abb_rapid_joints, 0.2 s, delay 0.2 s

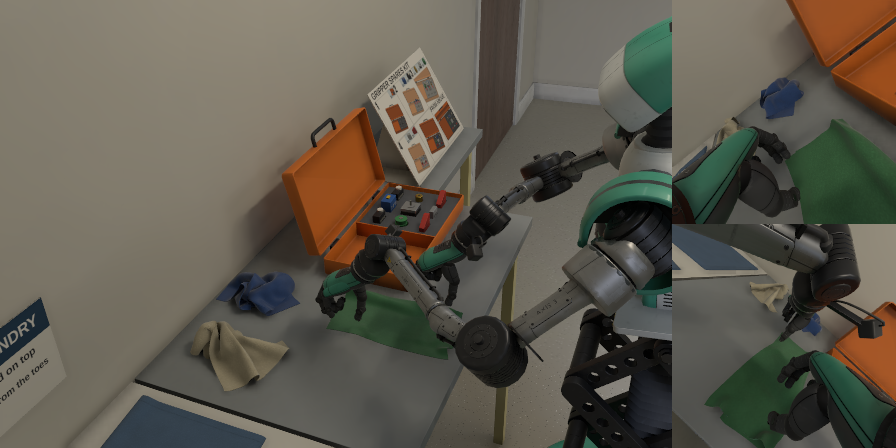R joints 60 14 -75 109 22 -92 72, 422 99 884, -1 4 -100, 98 18 0, 41, tips 15 19 125, 24 75 125, 6 75 126, -10 40 66, -21 39 59. L joints 52 35 -52 91 30 -70 46, 601 160 844, 0 -1 -100, -100 -3 0, 41, tips 15 -19 124, 23 -75 126, 6 -76 125, -10 -40 66, -21 -39 60. Torso joints 260. Base. Camera 12 1314 1838, 39 -76 -51, -90 -42 -6
T_ROB_R: MoveAbsJ [59.6,13.6,-75.3,109.0,22.2,-91.6,71.8], vmax, fine, tool0;
T_ROB_R: g_MoveTo 41.2;
T_ROB_R: Set_thumb [15.2,18.5,124.7];
T_ROB_R: Set_index [24.0,74.6,125.3];
T_ROB_R: Set_middle [6.4,74.8,125.7];
T_ROB_R: Set_ring [-9.8,40.3,65.8];
T_ROB_R: Set_little [-21.4,39.2,59.4];
T_ROB_L: MoveAbsJ [51.6,35.2,-51.9,90.5,29.6,-70.0,45.9], vmax, fine, tool0;
T_ROB_L: g_MoveTo 41.5;
T_ROB_L: Set_thumb [15.1,-18.7,124.4];
T_ROB_L: Set_index [23.3,-74.8,125.7];
T_ROB_L: Set_middle [6.3,-75.6,125.0];
T_ROB_L: Set_ring [-9.7,-40.2,65.7];
T_ROB_L: Set_little [-21.3,-38.7,59.7];
Set_torso [259.8];
Set_base [0.0,0.0,0.0];

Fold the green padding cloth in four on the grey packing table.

T_ROB_R: MoveAbsJ [59.1,0.6,-78.3,94.0,16.4,-93.8,77.4], vmax, fine, tool0;
T_ROB_R: Set_thumb [15.4,18.4,124.7];
T_ROB_R: Set_ring [-9.8,40.3,65.6];
T_ROB_R: Set_little [-21.1,39.2,59.5];
T_ROB_L: MoveAbsJ [51.0,34.9,-52.2,90.0,29.0,-69.2,46.1], vmax, fine, tool0;
T_ROB_L: Set_thumb [15.1,-18.7,124.0];
T_ROB_L: Set_index [23.3,-74.3,125.2];
T_ROB_L: Set_ring [-9.8,-40.8,65.1];
T_ROB_L: Set_little [-21.5,-39.4,58.9];
Set_base [-0.2,-0.2,0.0];
